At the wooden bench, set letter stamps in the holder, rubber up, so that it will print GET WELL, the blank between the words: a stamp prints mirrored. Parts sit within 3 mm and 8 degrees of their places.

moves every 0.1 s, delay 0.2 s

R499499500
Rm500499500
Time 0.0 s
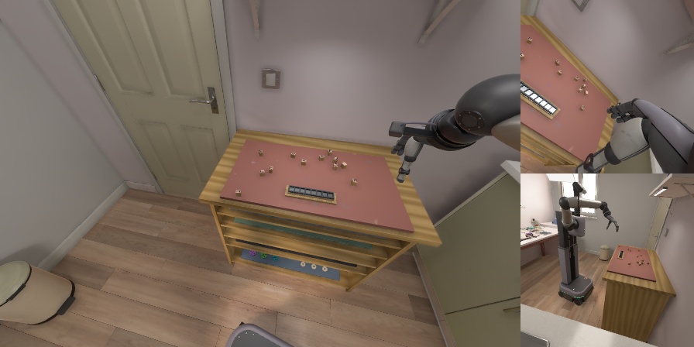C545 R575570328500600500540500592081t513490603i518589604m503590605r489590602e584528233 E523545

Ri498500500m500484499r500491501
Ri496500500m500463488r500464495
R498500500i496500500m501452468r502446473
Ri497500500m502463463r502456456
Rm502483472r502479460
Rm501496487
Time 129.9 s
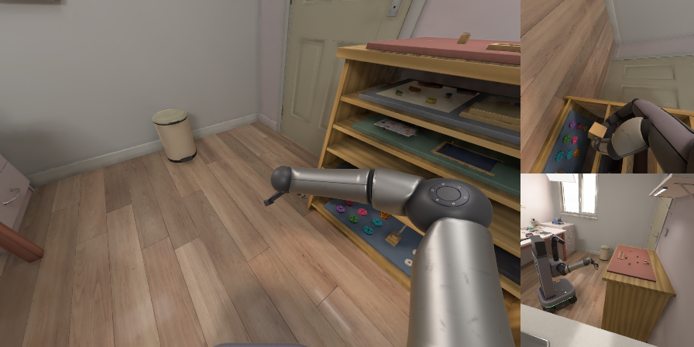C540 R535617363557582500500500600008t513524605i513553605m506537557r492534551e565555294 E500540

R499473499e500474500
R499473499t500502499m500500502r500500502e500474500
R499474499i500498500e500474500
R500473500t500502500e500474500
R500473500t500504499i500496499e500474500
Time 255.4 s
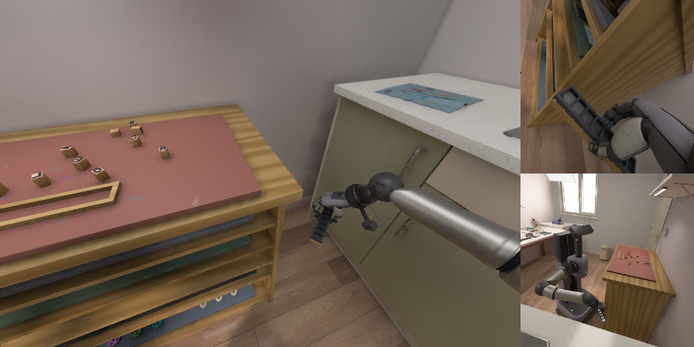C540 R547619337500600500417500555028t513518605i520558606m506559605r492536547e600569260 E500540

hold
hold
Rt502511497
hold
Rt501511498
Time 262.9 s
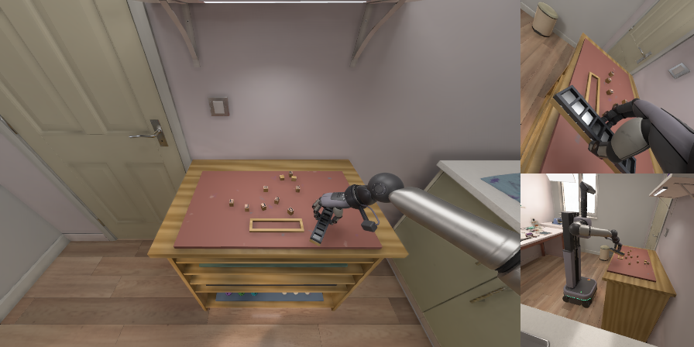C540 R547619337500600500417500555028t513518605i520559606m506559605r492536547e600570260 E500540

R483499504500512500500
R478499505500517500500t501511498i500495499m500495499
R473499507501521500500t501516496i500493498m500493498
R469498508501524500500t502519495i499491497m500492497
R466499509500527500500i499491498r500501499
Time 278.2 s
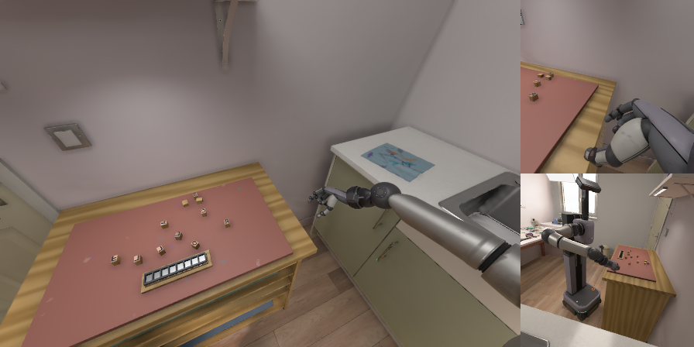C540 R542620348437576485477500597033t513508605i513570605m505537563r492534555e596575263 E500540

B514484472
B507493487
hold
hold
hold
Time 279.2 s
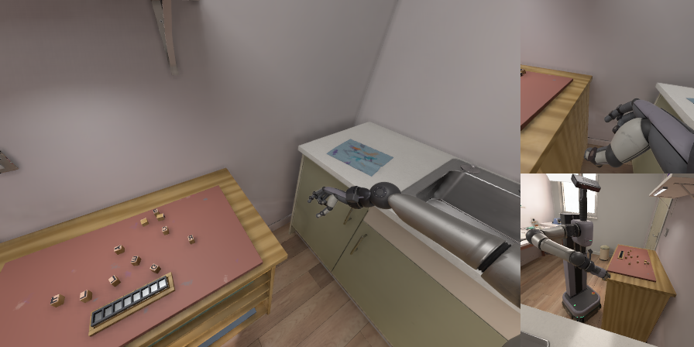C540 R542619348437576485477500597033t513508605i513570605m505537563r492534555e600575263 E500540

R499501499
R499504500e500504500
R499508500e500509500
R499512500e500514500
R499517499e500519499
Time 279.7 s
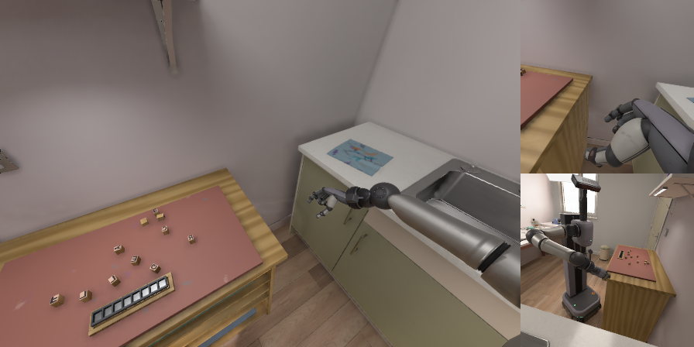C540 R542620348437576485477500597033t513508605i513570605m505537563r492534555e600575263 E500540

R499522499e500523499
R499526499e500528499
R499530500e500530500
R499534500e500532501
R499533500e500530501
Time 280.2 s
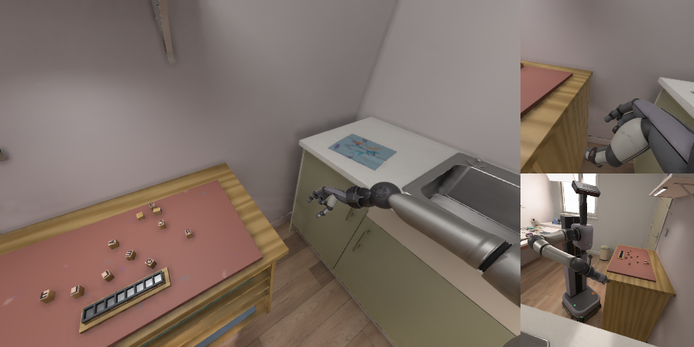C540 R542619348437576485477500597033t513508605i513570605m505537563r492534555e600573263 E500540

R499527500e500525500
R499521499e500521500
R499519499e500520500
R499520499e500521500
R500522500e500522500
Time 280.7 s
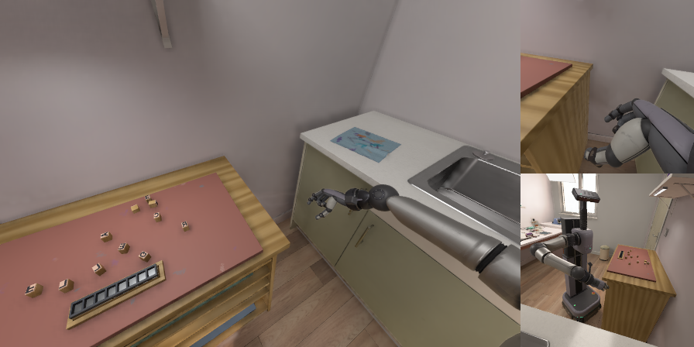C540 R542622348437576485477500597033t513508605i513570605m505537563r492534555e600575263 E500540

R500521500e500522500
R499522500e500523500
R499523499e500523500
R499522499e500523500
R499522499e500523500
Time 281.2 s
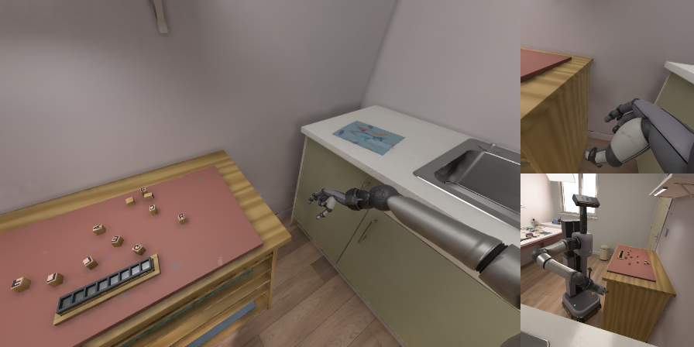C540 R542621349437576485477500597033t513508605i513570605m505537563r492534555e600575264 E500540

R499523500e500524500
R499524500e500525500
R499524500e500525500
R499522499e500524499
R499524499e500526499
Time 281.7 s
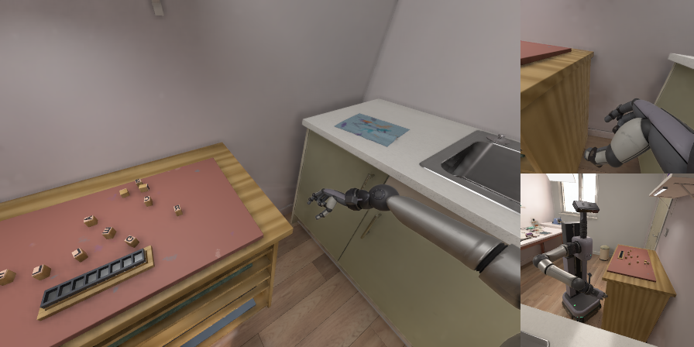C540 R542621349437576485477500597033t513508605i513570605m505537563r492534555e600575264 E500540

R499526499e500528499
R500529500e500530500
R500529500e500530500
R499528500e500530500
R499529500e500530500
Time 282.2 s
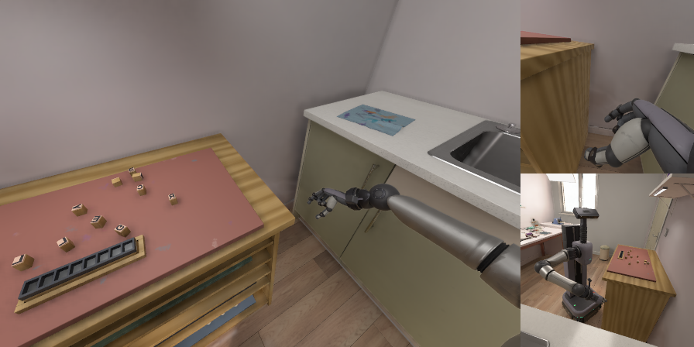C540 R542621348437576485477500597033t513508605i513570605m505537563r492534555e600574263 E500540

R499529499e500529500
R499529499e500529500
R499527500e500529500
R499528500e500529500
R500527500e500528500
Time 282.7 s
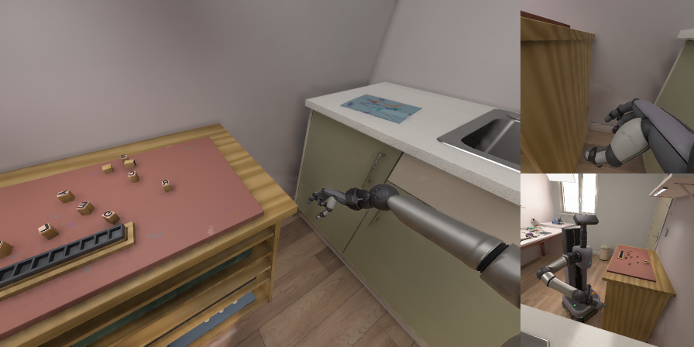C540 R542621348437576485477500597033t513508605i513570605m505537563r492534555e600574263 E500540

R500527499e500527500
R499525499e500527499
R499523500e500527499
R499519500e500525500
R499514500e500519500
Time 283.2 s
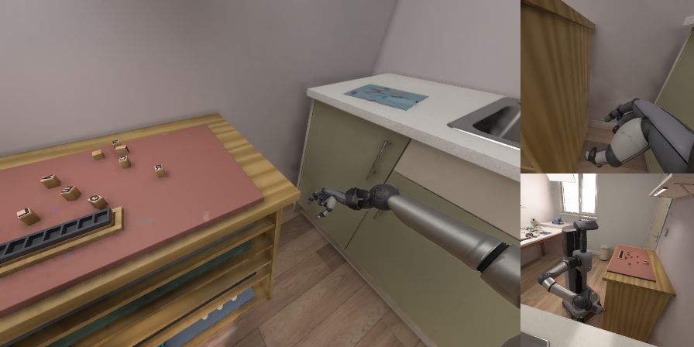C540 R542621348437576485477500597033t513508605i513570605m505537563r492534555e600574263 E500540

R499509500e500511500
Re500505500
hold
hold
hold
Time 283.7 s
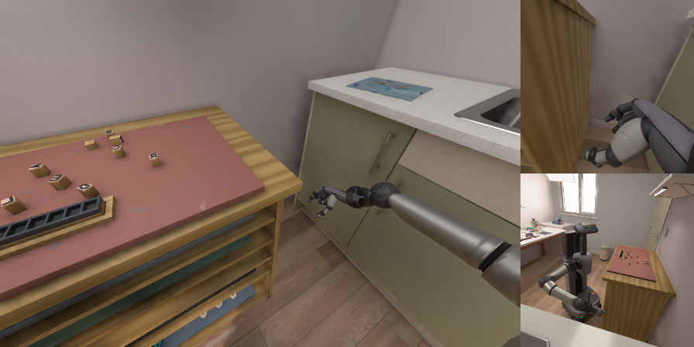C540 R542619349437576485477500597033t513508605i513570605m505537563r492534555e600575263 E500540

hold
R500502499
R500505499e500506500
R500510499e500512500
R499515500e500518500
R499519500e500522500
R499524500e500525500
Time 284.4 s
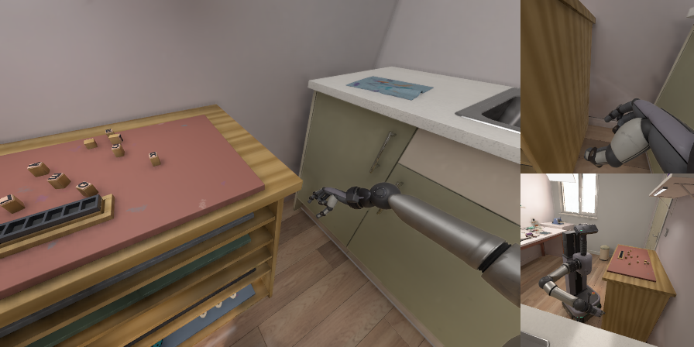C540 R542619348437576485477500597033t513508605i513570605m505537563r492534555e600575263 E500540

R499528500e500528500
R500532500e500530500
R500534500e500531500
R500533500e500531500
R499532499e500531500
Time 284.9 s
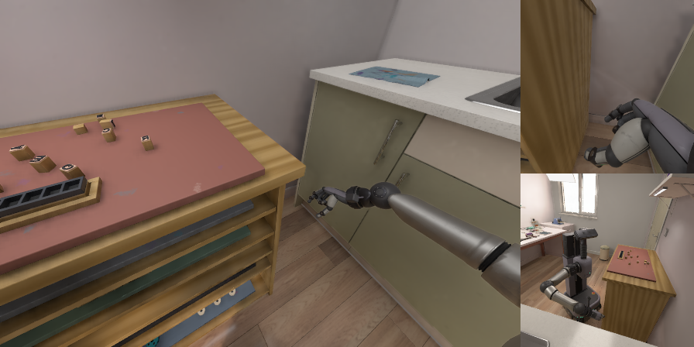C540 R542620349437576485477500597033t513508605i513570605m505537563r492534555e600575263 E500540

R499530499e500530500
R499528499e500529500
R500529500e500530500
R500530500e500530500
R500528500e500529500
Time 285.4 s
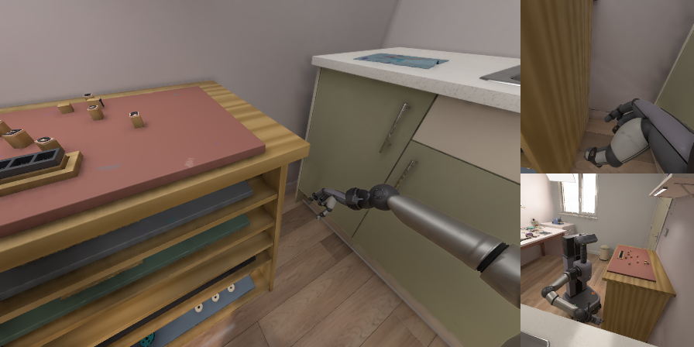C540 R542621348437576485477500597033t513508605i513570605m505537563r492534555e600575263 E500540

R499527500e500528500
R499526500e500528500
R499527500e500528500
R499527499e500528500
R499527499e500528500
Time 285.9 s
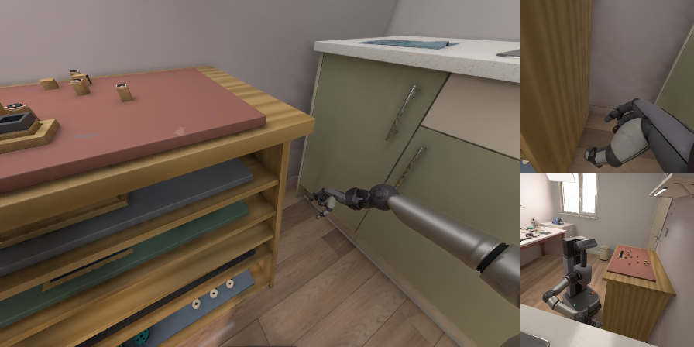C540 R542621349437576485477500597033t513508605i513570605m505537563r492534555e600575264 E500540

R500528500e500529500
R500528500e500529500
R500528500e500529500
R499528500e500529500
R499529500e500529500
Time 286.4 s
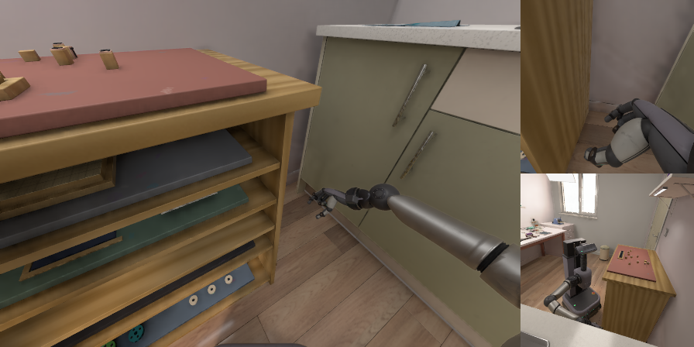C540 R542621349437576485477500597033t513508605i513570605m505537563r492534555e600575263 E500540

R500528500e500529500
R500528499e500529500
R500527499e500529499
R499528499e500529500
R499528500e500529500
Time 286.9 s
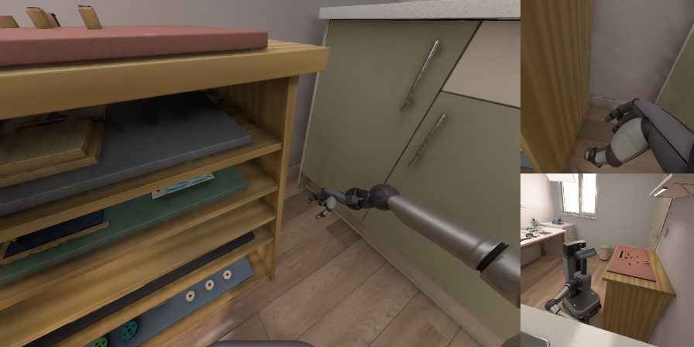C540 R542621349437576485477500597033t513508605i513570605m505537563r492534555e600575264 E500540

R500529500e500529500
R500528500e500529500
R500525500e500528500
R500521500e500527499
R500517500e500522500
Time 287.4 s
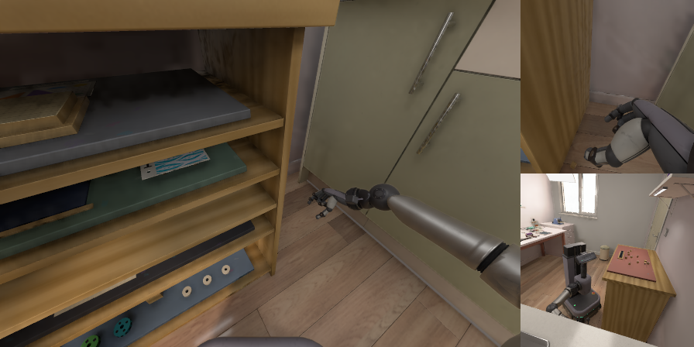C540 R542621348437576485477500597033t513508605i513570605m505537563r492534555e600575263 E500540

R499512500e500515500
R499507500e500508500
hold
hold
hold
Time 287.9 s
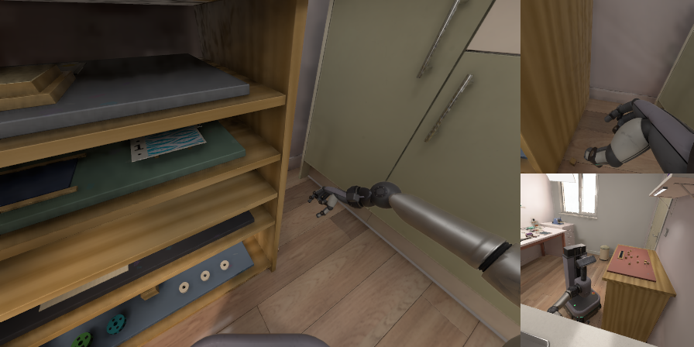C540 R542619349437576485477500597033t513508605i513570605m505537563r492534555e600575263 E500540

R500501500
R498506500
R496514501
R493525502
R491534503
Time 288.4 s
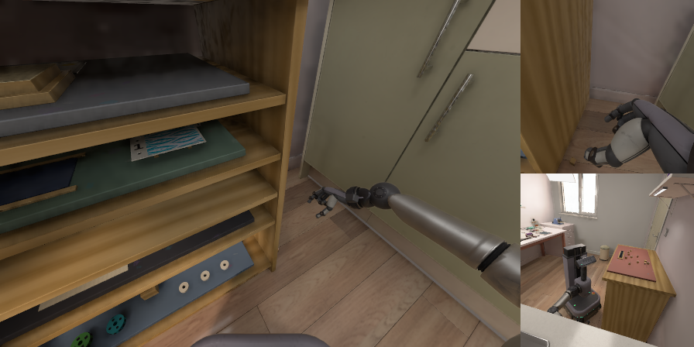C540 R542620349437576485477500597033t513508605i513570605m505537563r492534555e600575263 E500540

R488543504
R486550504
R485555504
R485558505
R484560505
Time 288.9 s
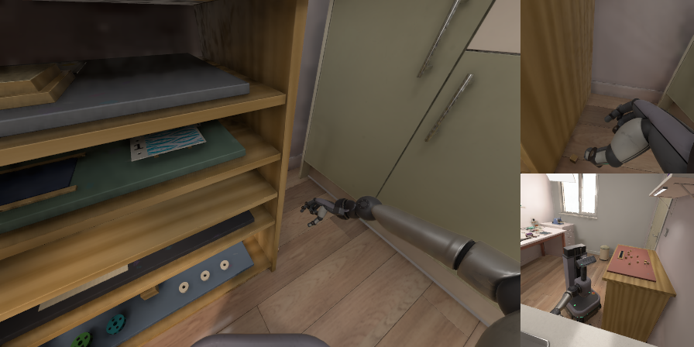C540 R537637350437576485477500597033t513508605i513570605m505537563r492534555e598579268 E500540

R484561505
R484559505
R485556505e479540513
R487550504e480539508
R488544503
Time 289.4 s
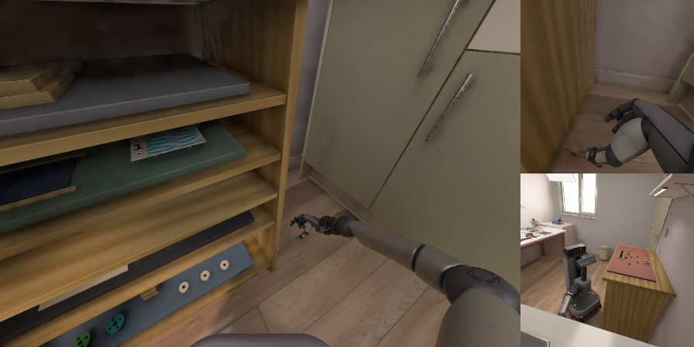C540 R531662352437576485477501597033t513508605i513570605m505537563r492534555e591591277 E500540

R491534502
R493524502
R496514501
hold
hold
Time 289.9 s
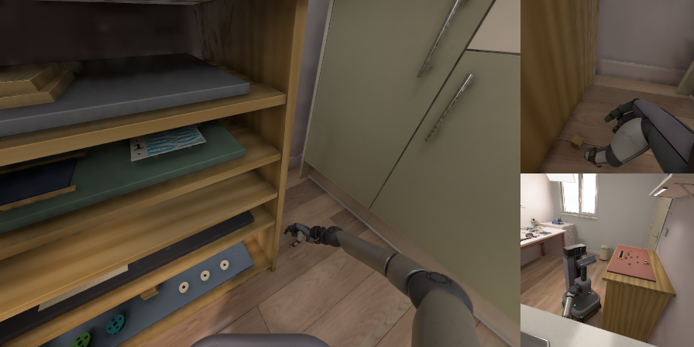C540 R526678354437576485477501597033t513508605i513570605m505537563r492534555e583604280 E500540

hold
hold
R497503499
R494507499
R490513499
R487516499501499500500
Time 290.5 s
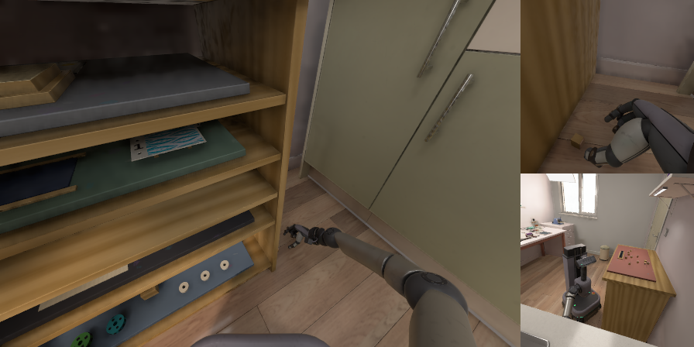C540 R526679354437576485477500597033t513508605i513570605m505537563r492534555e582606280 E500540

R485518498
R484519497
R486517498
R490513498
R494508499
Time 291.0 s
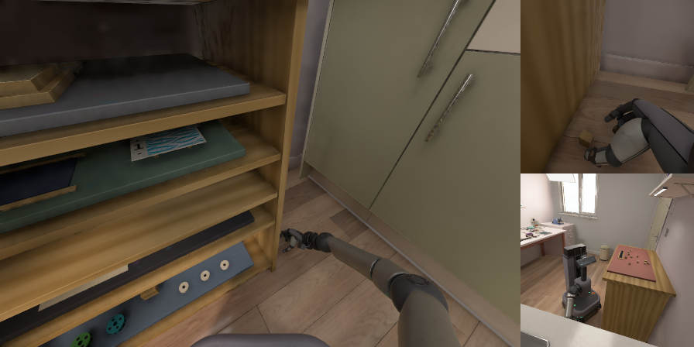C540 R520687353437576485476500597033t513508605i513570605m505537563r492534555e577611281 E500540

hold
hold
R499499500
hold
hold
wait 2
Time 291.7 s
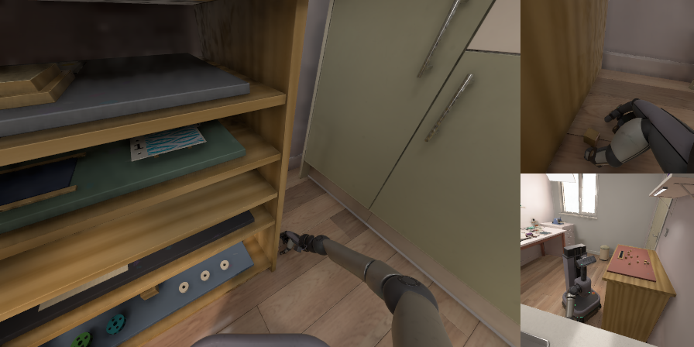C540 R518689353437576485476500597033t513508605i513570605m505537563r492534555e575614281 E500540

hold
R501499501
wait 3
R498503499t500504500i500496500
R496508499t500512500i500488500
R494511498t500512500
R494511498t500511500i500488500
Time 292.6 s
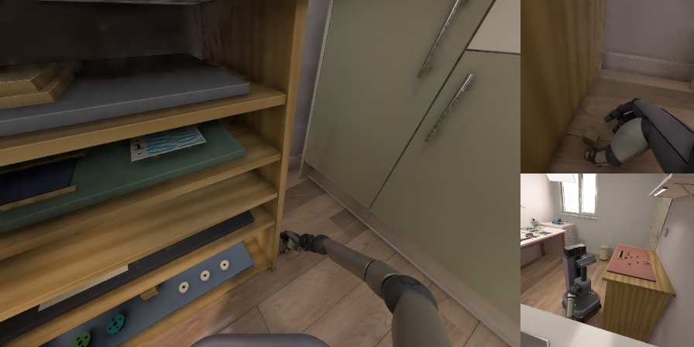C540 R518690353437577485476500597032t513509605i513570605m505537563r492534555e575614282 E500540

R495509498t500510500i500494500
R496507499t500503500i500494500
Rt500504500i500495500
Rt500502499i500496499
Rt500507498i501492498m500500498r500500499
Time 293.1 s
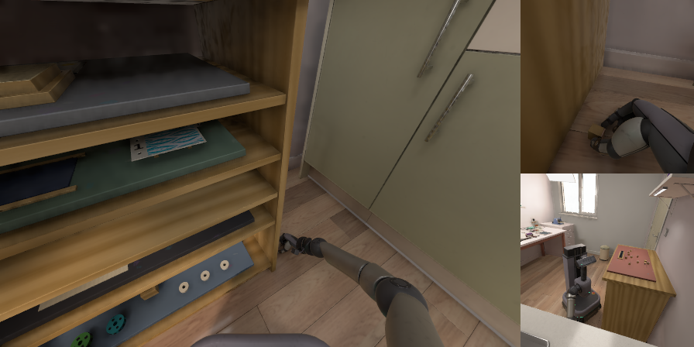C540 R516694352437576485476500597009t513524605i513556606m505537563r492534555e571617281 E500540

Rt500502500i500499500m501500500r500500501
Rt500502500i500497500
Rt501506498i501493498m500500498r500500498
Rt501506498i501493498
Rt500505499
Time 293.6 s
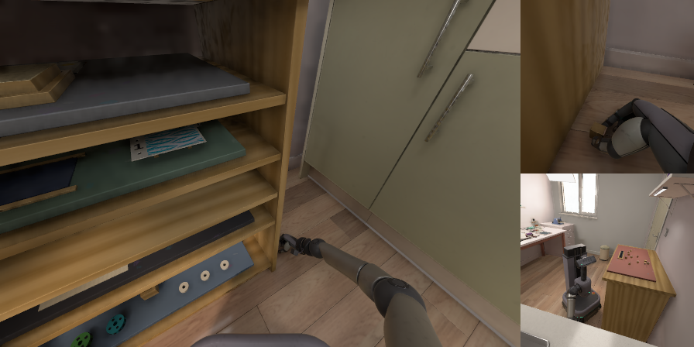C540 R515694352437576485476500597006t513526605i513552606m506537562r492534555e571617281 E500540

Ri501496499m500500497r500500498
Ri501495499r500500498
R501498500i500496499m500500497
R503494501t500504499i500497499m500500499r500501499
R506489502t500503499
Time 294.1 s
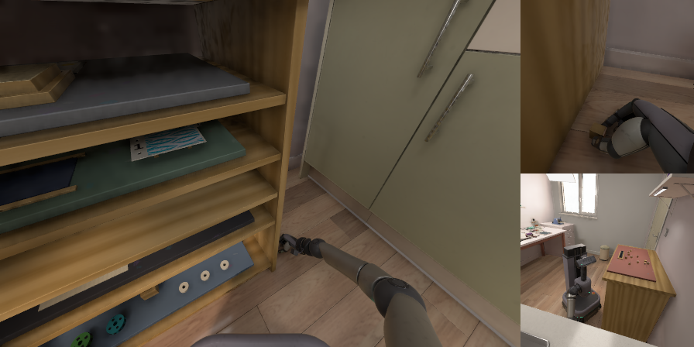C540 R515694352437576485476500597005t513526605i513551605m505537558r492534552e571617281 E500540

R509483502t501502499m500500501r500500501
R511479503i500498500m500500502
R513475503t501502500r500499502
R513475503t500504499i500497499
R513475503499499500500t500503500
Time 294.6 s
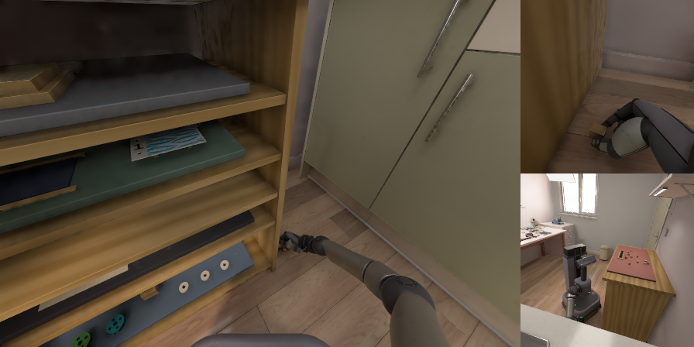C540 R518690353437577485476499597006t513525604i513551605m505537558r492534552e574614282 E500540

R511479503
R509483503t500502500i500498500
R506488501500500500500m500500501
hold
Rr500500501
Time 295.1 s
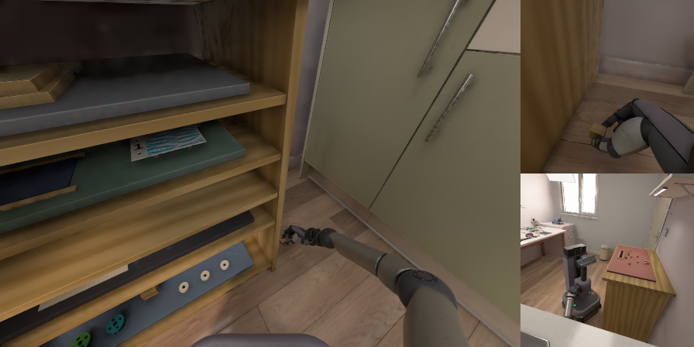C540 R523681354438576484476500597006t513525605i513551605m505537559r492534553e580607282 E500540

hold
Rm500500501
Ri500498499
R501498500
R503491500t500502499
R505482499
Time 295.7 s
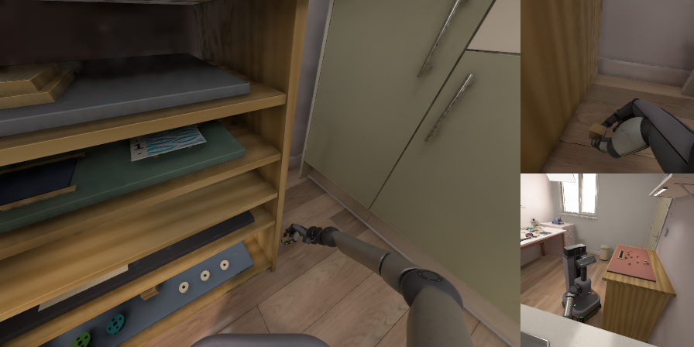C540 R524679354437576484476500597006t513525605i513551606m505537561r492534554e581606281 E500540

R509469497
R512457496
R516446495
R518439494e525460484
R519433493e524461481
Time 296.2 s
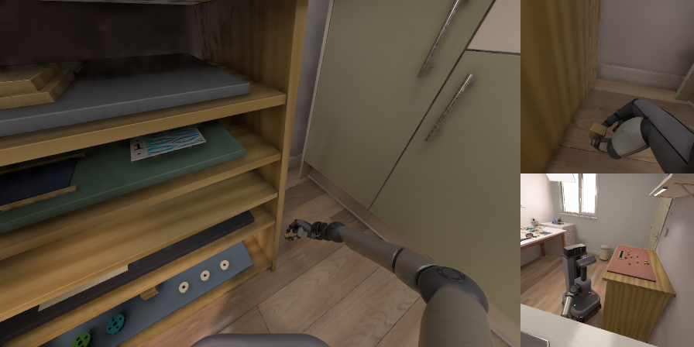C540 R527668353438577485476500597006t513525604i513551606m505537561r492534554e586599280 E500540

R520431493e522463478
R519431493e519465477
R519433493e517471476
R517438493m500499499e513479478
R516445494e510483480
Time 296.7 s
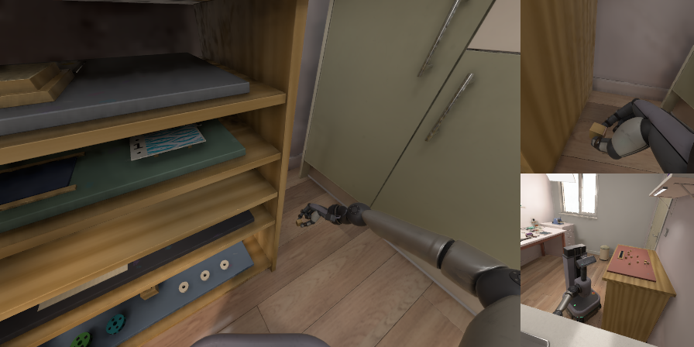C540 R535640351438577485476500597006t513525604i513551606m505537561r492534554e595582272 E500540

R512457495
R509468497
R505481498t500503500r500500499
hold
hold
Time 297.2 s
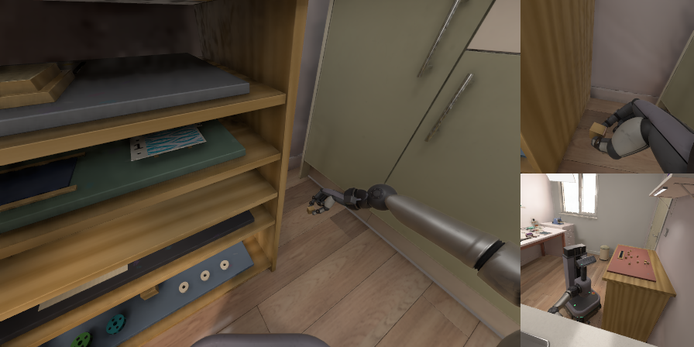C540 R541621349438577485476500597006t513525604i513551606m506536560r492534554e599575264 E500540

Rt500502499
hold
Rr500500501
Rt500502500m500500501
R500496500e500497500
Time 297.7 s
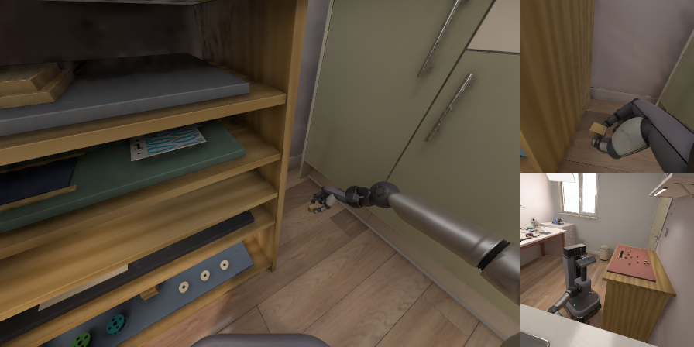C540 R542619349437576484476500597006t513526604i513551606m506536560r492534553e600574264 E500540

R500492500t500503499i500497499e500493500
R500486500t500503499m500500499r500500499e500488500
R499482499e500483500
R499478499t500502500i500498500e501479499
R499473499t501504499i501496499e500475500
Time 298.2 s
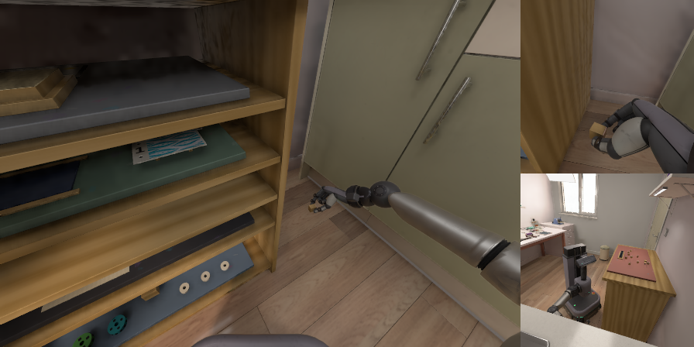C540 R542619349437576484476500597006t513526604i513551605m506536560r492534553e600575264 E500540

R500469500m500500499e500473500
R500470500i500497499e500473500
R500470500t500503499e500474500
R500474500t500503500e500475500
R500474500e500476500
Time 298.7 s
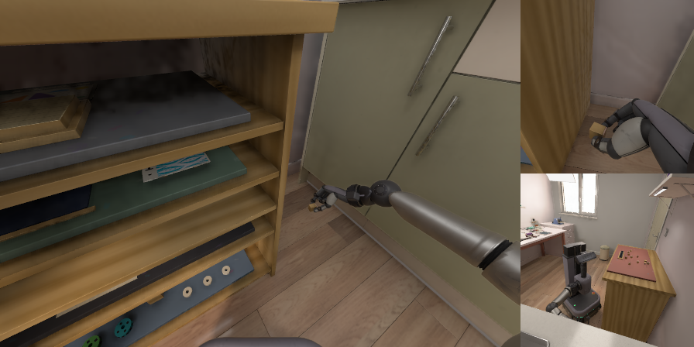C540 R541618349437576484476500597005t513526604i513551605m506536559r492534553e600575264 E500540

R500476500e500476500
R499476500t500503499m500500501e500476500
R499475500t500502499i500498499e500476500
R499476500e500476500
R499474499i500498500r500500501e500476500
